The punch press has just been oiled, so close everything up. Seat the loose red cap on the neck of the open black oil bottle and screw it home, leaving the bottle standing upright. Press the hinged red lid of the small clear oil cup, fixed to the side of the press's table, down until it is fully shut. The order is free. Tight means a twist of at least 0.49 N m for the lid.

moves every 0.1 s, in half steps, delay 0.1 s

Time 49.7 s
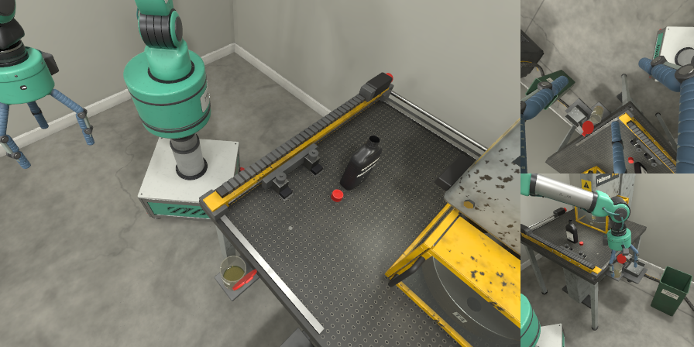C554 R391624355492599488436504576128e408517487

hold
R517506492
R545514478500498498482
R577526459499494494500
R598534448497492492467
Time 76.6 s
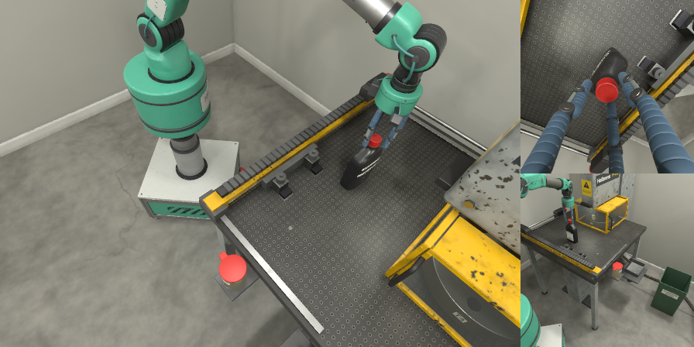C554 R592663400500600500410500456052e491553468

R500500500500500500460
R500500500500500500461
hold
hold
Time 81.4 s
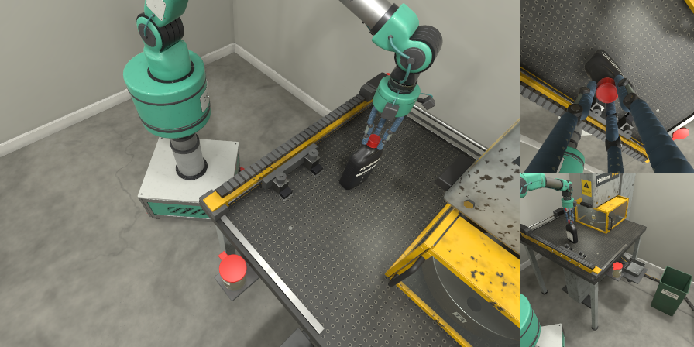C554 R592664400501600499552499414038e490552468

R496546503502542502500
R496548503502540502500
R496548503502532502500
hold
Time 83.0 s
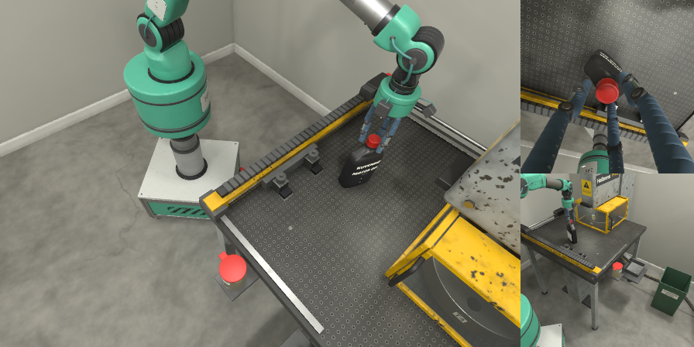C554 R592665400500600500525500403055e491553468

R498468500
R494438503500500498511
R478424517492500489500
R462430533485500478514
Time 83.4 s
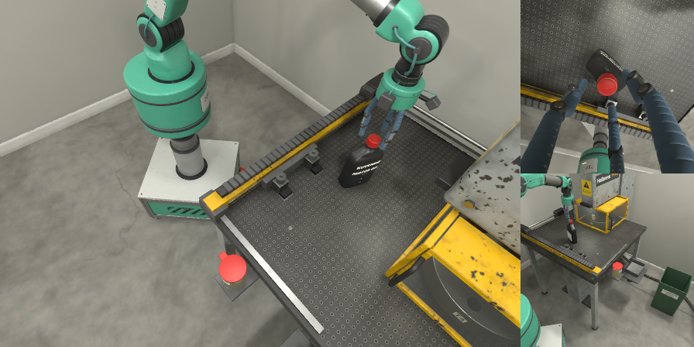C554 R591655400503600498525497403070e486547471

R446442548480500468500
R440452550479500464509
R444470546480500468500
R453472541482500474500
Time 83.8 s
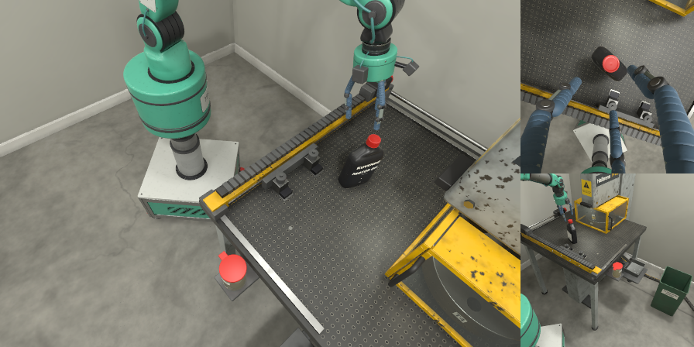C554 R580645410525595484522478405090e461529488

R470482528490500483500
hold
R498502500
hold
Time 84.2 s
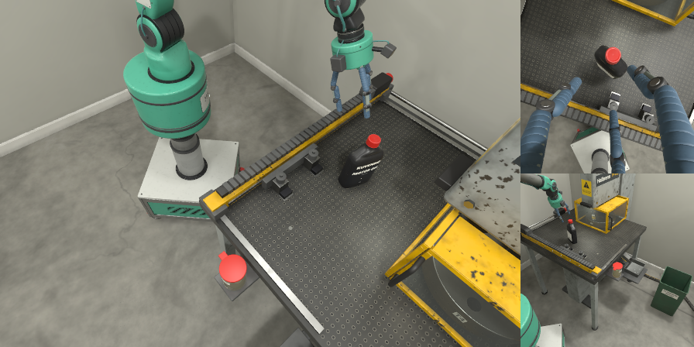C554 R576643413532592479520472406090e453526493

hold
hold
hold
hold
hold
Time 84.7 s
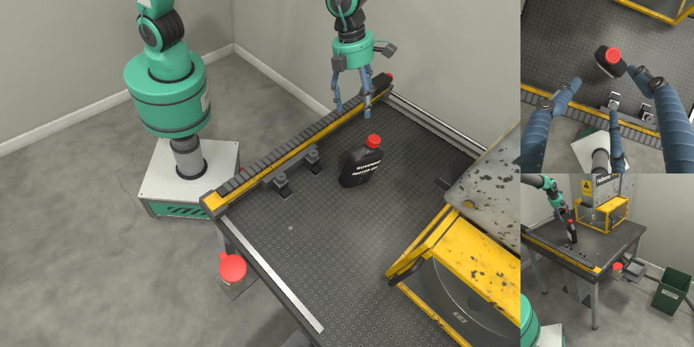C554 R576643413532592479520472406090e453526493

hold
hold
hold
hold
hold
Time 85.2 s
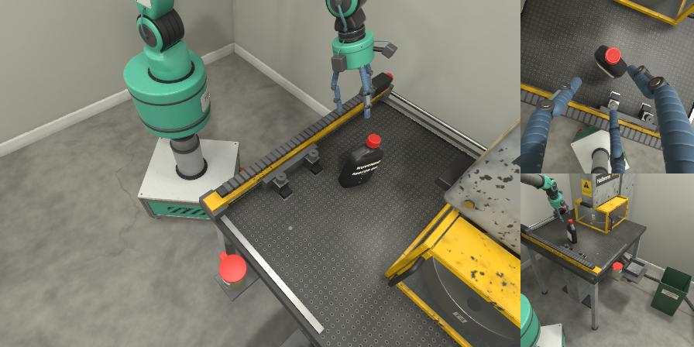C554 R576643413532592479520472406090e453526493

hold
hold
hold
hold
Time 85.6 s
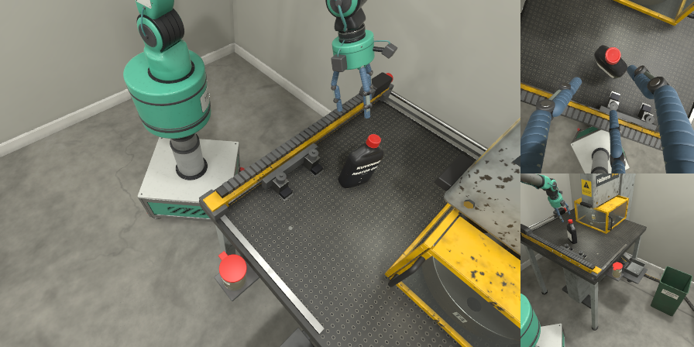C554 R576643413532592479520472406090e453526493

done
